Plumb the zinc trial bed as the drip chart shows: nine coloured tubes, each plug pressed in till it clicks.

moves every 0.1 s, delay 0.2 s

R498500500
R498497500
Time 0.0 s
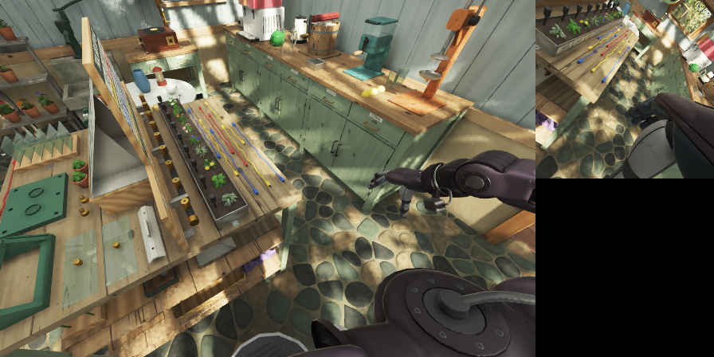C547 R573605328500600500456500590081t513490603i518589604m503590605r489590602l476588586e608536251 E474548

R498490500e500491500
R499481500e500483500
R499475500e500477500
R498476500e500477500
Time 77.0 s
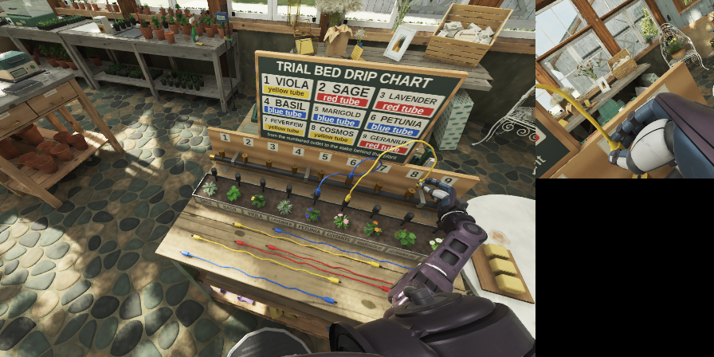C548 R628632359455521587589498546007t512528605i520546606m505549606r491536547l482535542e573617272 E483549

R492489450496500497500t502518494i498491497m500491496
R487493447494500497500t502519493i498490496
R484496445492500496500t502520493m499490495
R483501444489500495500
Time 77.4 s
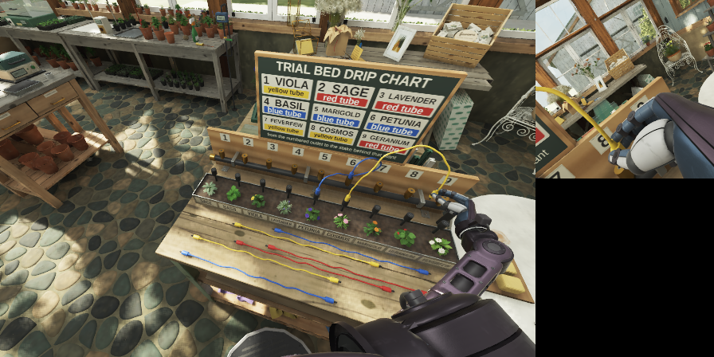C548 R629628345456524586589498546007t512528605i520546606m506549606r491536547l482535542e570622258 E483549

R483505444487500494500
R484509445486500494500
R485513447484500493500
R486515451483500492500e485495462
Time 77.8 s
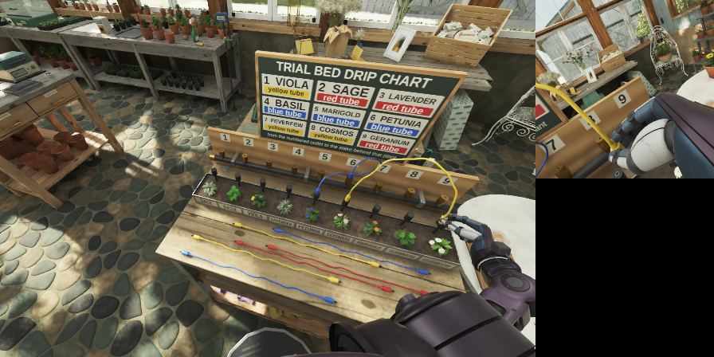C548 R623628321459541582589499545007t512528605i520545606m506549606r491536547l482535542e564625238 E483549

R487516455482500491500e485494467
R489515462482500491500e488494472
R492514468481500492500e492493477
R495513474481500492500
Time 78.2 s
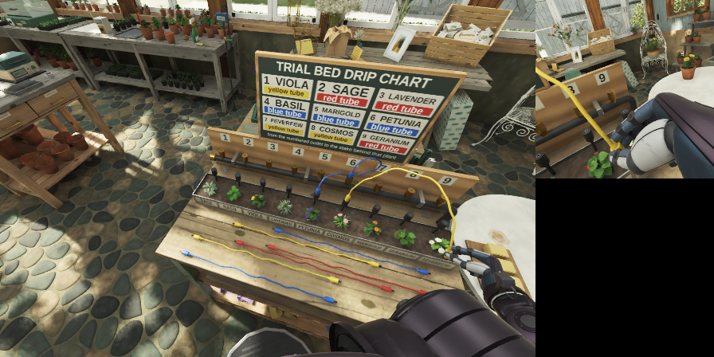C548 R618633303465559572590499544007t512528605i520545606m506549606r491536547l482535542e558623222 E483549

R496512479481500491500t502516495i498492497m499492496
R498511484481500491500t502515495
R499510488482501491500m499493497
R501509492482501491500e509495494
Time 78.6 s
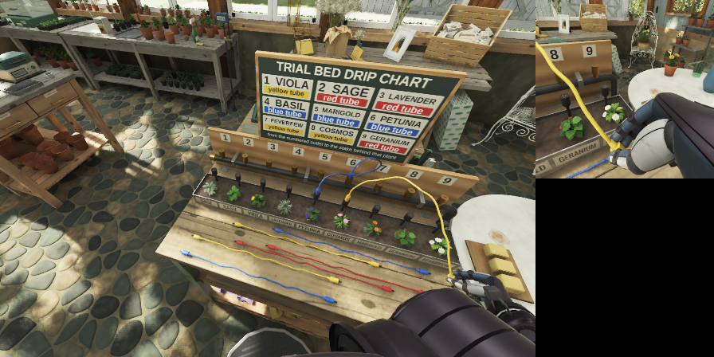C548 R616640288474581552590500544007t512528605i520545606m506549606r491536547l482535542e555621214 E483549

R502510495482501491500e516490490
R503511497481500492500e523486490
R503513498481500492500e525485493
R503517500482501491500e524489499
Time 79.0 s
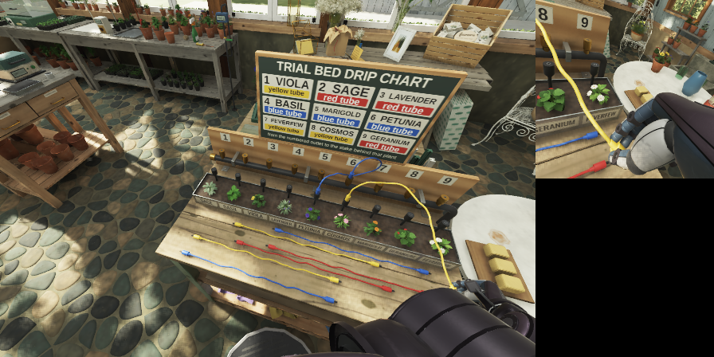C548 R617644283486594530590500543007t512527605i521545606m506549606r491536547l482535542e558618211 E483549

R502522502482501491500e521493504
R501528502484500492500e519495507
R501532502486500493500t502516495m499492496e515497509
R500530501490500495500
